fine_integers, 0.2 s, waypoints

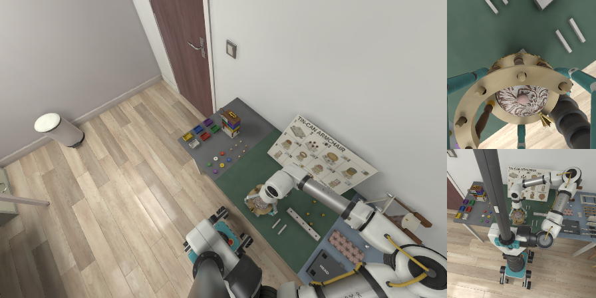R 346 12 903, -4 0 -100, -94 -34 4, 130, tips 0 -72 199, 62 35 200, -62 36 199. Base. Camera 114 41 1773, 30 33 -89, 74 -68 0
34580,1240,90304,25501,-17882,-487,12991,0,-7169,19904,6160,3536,19961,-6186,3555,19918,0,0,0

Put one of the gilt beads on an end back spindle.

34599,1184,90372,25516,-17893,-486,14852,0,-8091,19913,7028,4092,19969,-6985,4014,19929,-8,20,1
